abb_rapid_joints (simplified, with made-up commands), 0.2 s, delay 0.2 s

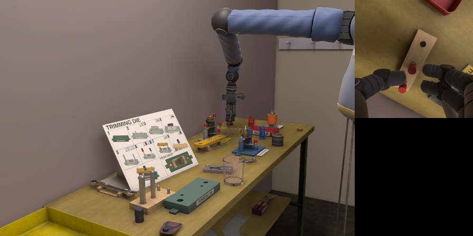R joints 98 27 116 89 62 3 65, 481 -895 76, 7 -2 -100, 2 100 -2, 24, tips 0 -24 158, 15 23 161, -15 22 160. Torso joints 875. Base. Camera 791 1246 573, 0 -98 -22, -100 1 -3
MoveAbsJ [97.8,27.0,115.6,88.9,61.6,3.3,65.2], v10, fine, tool0;
g_MoveTo 23.8;
Set_thumb [0.0,-23.8,158.5];
Set_index [15.2,22.6,160.5];
Set_middle [-15.2,22.4,160.4];
Set_torso [874.5];
Set_base [0.0,0.0,0.0];

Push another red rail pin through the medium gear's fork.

MoveAbsJ [95.6,31.2,118.5,80.1,64.8,11.4,69.5], v200, fine, tool0;
g_MoveTo 15.0;
Set_thumb [0.0,-18.8,158.5];
Set_index [15.2,17.6,160.5];
Set_middle [-15.2,17.4,160.4];
Set_base [0.0,0.1,0.0];
